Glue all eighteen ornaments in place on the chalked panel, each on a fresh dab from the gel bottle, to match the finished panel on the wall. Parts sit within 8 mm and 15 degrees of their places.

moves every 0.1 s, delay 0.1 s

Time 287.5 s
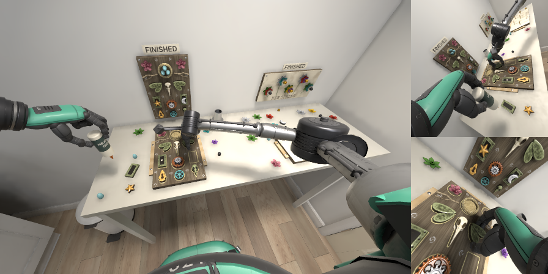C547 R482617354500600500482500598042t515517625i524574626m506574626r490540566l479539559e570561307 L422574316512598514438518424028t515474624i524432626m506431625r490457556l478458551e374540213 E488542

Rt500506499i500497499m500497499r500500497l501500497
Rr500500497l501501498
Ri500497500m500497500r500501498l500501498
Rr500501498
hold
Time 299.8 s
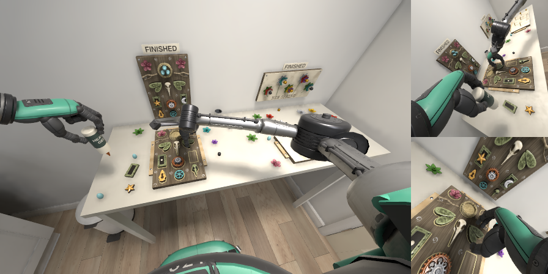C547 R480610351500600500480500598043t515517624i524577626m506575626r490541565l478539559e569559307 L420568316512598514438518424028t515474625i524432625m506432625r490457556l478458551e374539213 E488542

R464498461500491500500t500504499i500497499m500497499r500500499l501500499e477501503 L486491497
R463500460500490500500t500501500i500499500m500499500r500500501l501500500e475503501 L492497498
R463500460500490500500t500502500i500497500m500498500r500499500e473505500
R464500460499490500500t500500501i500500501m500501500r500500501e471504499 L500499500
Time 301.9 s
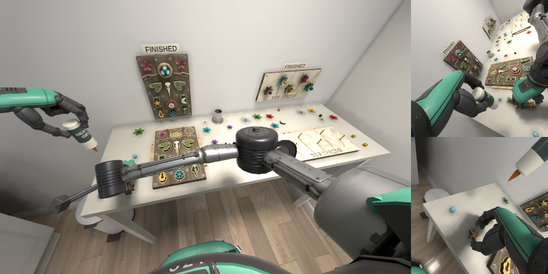C547 R433617302499600500441500581036t515521625i524573626m506573625r490540566l479539559e532565302 L414562315512598514438518424028t515474625i524432625m506432625r490457556l478458551e374537211 E488542

R500511499
R501507500
hold
hold
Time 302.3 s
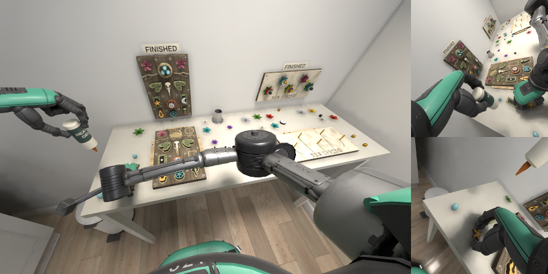C547 R433621302499600500441500581036t515521625i524573626m506573625r490540566l479539559e532567301 L414562315512598514438518424028t515474625i524432625m506432625r490457556l478458551e374537211 E488542

Rt500504500i500496500m500497500
Rt500506500i500494500m500495500
Rt500507500i500494500m500495500
Rt500506499i500494499m500495500
Rt500507499i500494500m500495500
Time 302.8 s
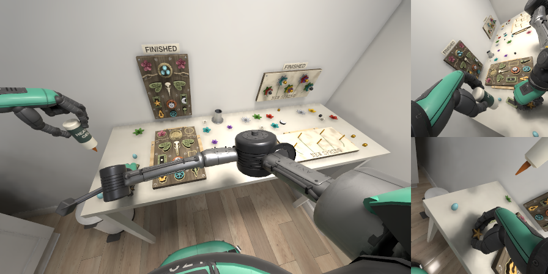C547 R433621302499600500441500581027t515525625i524568626m506568625r490540566l479539559e532567301 L414562315512598514438518424028t515474625i524432625m506432625r490457556l478458551e374537211 E488542

Ri500495500m500495500
Ri500495500m500495500
Rt500498500i500494500m500495500
Ri500494500m500495500
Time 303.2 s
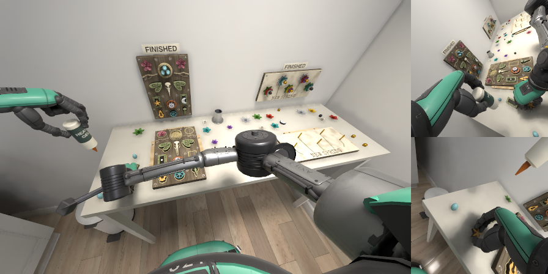C547 R433621302499600500441499581017t515530624i524562626m506563625r490540566l479539559e533567301 L414562315512598514438518424028t515474625i524432625m506432625r490457556l478458551e374537211 E488542

R500501499i499493500m500494500
Rt500501500i499492499m500500499
Rt500503499i499496499m500499499
Rt500507499i499496498m500497499r500500498l500500499
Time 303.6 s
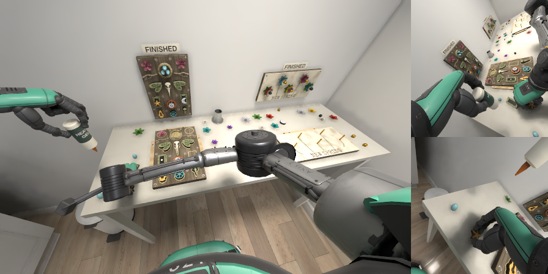C547 R433621302499600500441499581016t515526625i524557627m506558626r490540566l479539559e532567301 L414562315512598514438518424028t515474625i524432625m506432625r490457556l478458551e374537211 E488542

Ri499497498r500500497l500500497
hold
Rm500498499r500500497l500500498 Lt499491497m500503499
hold
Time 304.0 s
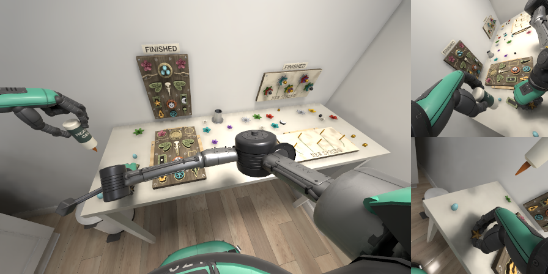C547 R433621302499600500441499581015t515527625i524557626m506558626r490540564l479540557e532567301 L414562315512598514438518424028t515474625i524432625m506432625r490457556l478458551e374537211 E488542

hold
Rt501506499r499501499l500501499
hold
Lt502491498m499504499
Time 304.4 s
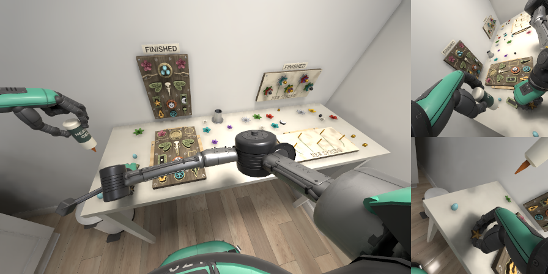C547 R433621302499600500441499581015t515527625i524557626m506558625r490541561l478540556e532567301 L414562315512598514438518424028t514474624i524432625m506431625r490457556l478458551e374537211 E488542

hold
hold
R500495500
R501488501
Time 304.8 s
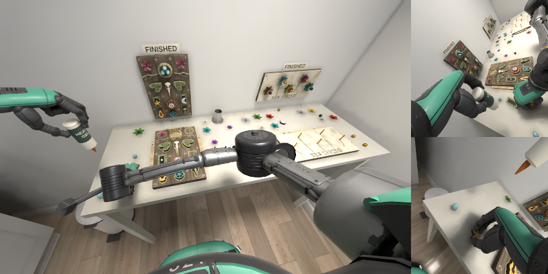C547 R433621302499600500441500581015t515528625i524557626m506558625r490541561l478541555e532567301 L414562315512598514438518424028t515474624i524432625m505431625r490457556l478458551e374537211 E488542

R506479507500503500500e504489507
R513474514500506500500
R521481524500510500500
R528490532500514500500
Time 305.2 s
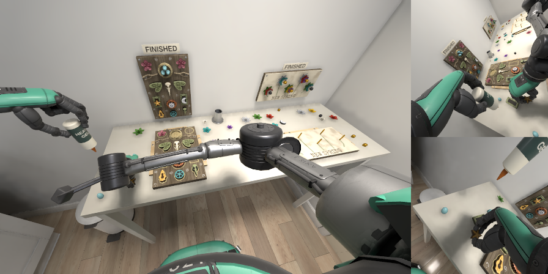C547 R437612306499600500446499584015t515528625i524557626m506558625r490541561l478541555e535564304 L414562315512598514438518424028t515474624i524432625m505431625r490457556l478458551e374537211 E488542

R532496536500516499500
R532499536500516499500
R529500533500515500500e519497505
R526500529500513500500e516496504
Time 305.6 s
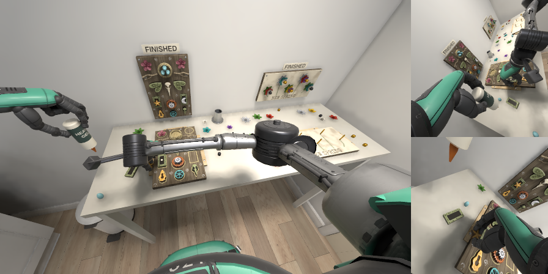C547 R451611322499600500467500595015t515528625i524557626m506558625r490541561l478541555e544563306 L414562315512598514438518424028t515474624i524432625m505431625r490457556l478458551e374537211 E488542

R519499521500509499500
R511499513500506500500
R505500506500503500500
hold
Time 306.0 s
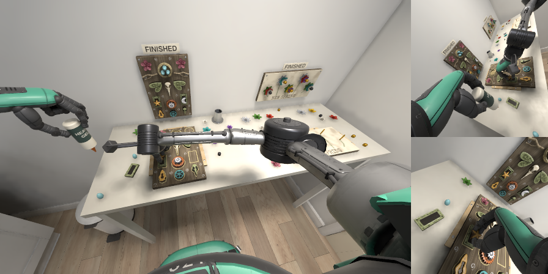C547 R458610330499600500480500598015t515528625i524557626m506558625r490541561l478541555e549562307 L414562315512598514438518424028t515474624i524432625m505431625r490457556l478458551e374537211 E488542

R500500500
hold
Lt500492499m501504499
hold
hold
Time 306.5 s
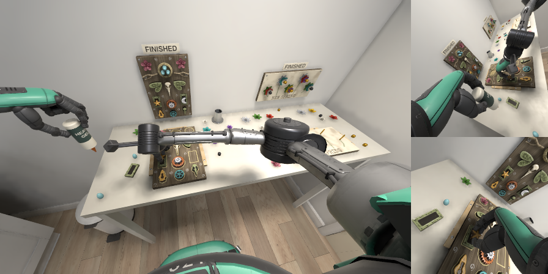C547 R458611330500600500480500598015t515528625i524557626m506558625r490541561l478541555e550562307 L414562315512598514438518424028t515475624i524432625m506431625r490457556l478458551e374537211 E488542

hold
R500501500500499500500
R499504500t501505499i499497499
R500506500500499500500l501499500
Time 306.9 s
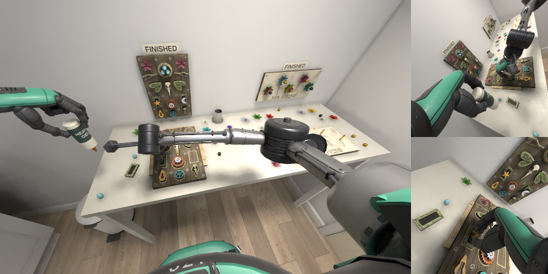C547 R458611330500600500479500598015t515528625i524557626m506558625r490541561l478541555e550562307 L414562315512598514438518424028t515475624i524432625m506431625r490457556l478458551e374537211 E488542

R500507499t501504499r500500501l501499501
R500507500m500499499
R500505500r500500502l500500501
Rt500504499l500500501
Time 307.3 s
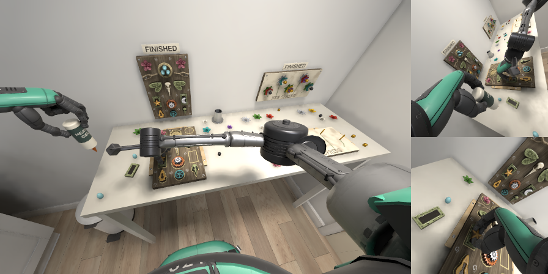C547 R458614331500600500478500598015t515527625i524557626m506558625r490541562l479540556e550564307 L414562315512598514438518424028t515475624i524432625m506431625r490457556l478458551e374537211 E488542

Rm500499500
L500500500
Ri500498500
hold
hold
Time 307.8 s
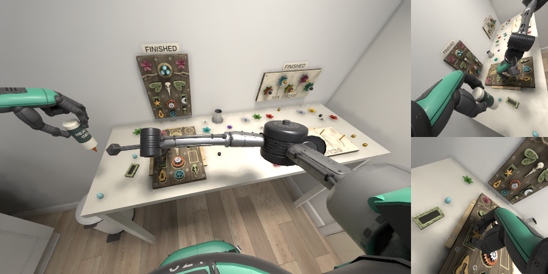C547 R458614331499600500478500598015t515527625i524557626m506558625r490541563l478540557e550564307 L414562315512598514438518424028t515475624i524432625m506431625r490457556l478458551e374537211 E488542

Rr500500501l501500501
hold
hold
hold
hold
Lt501491498
R500501499
hold
R500501500
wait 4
R500500500
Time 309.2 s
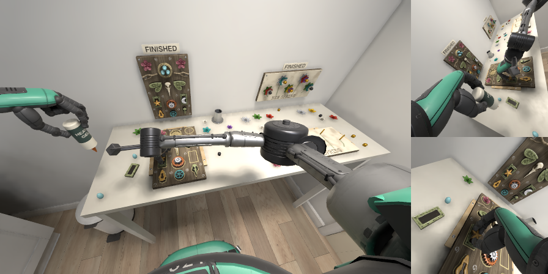C547 R458614330500600500478500598015t515527625i524557626m506558625r490541564l479540558e550564307 L414562315512598514438518424028t515474624i524432625m506431625r490457556l478458551e374537211 E488542

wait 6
R500499500
hold
hold
hold
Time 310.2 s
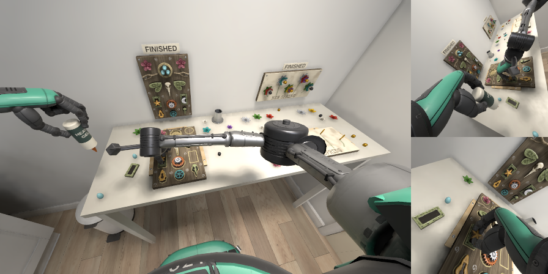C547 R458614330500600500478500598015t515527625i524557626m506558625r490541564l479540558e550564307 L414562315512598514438518424028t515474624i524432625m506431625r490457556l478458551e374537211 E488542

hold
hold
R500499499
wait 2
Rt501503499
Rt500501500i500499500m500499500
Rt500499500i500501500m500501500
Rt500499500i500502500m500502500
